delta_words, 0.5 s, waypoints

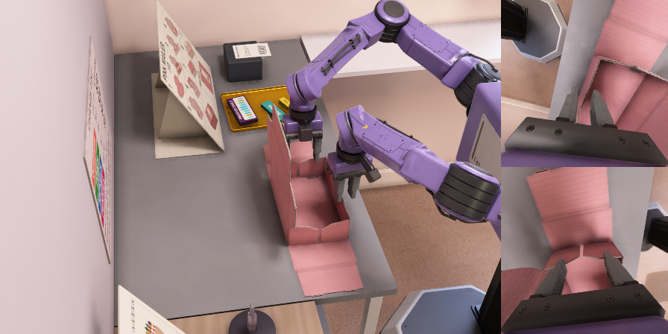R 127 1106 1239, 1 99 -11, 99 0 16, 70. L 224 1095 1094, -1 100 0, -96 -1 -29, 26. Camera 1186, 0 68 74, 100 0 0

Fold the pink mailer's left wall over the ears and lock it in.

R left 1 down 10 tipaway 0 open 1 L right 11 up 8 near 92 ccw 32 tipright 1 close 15
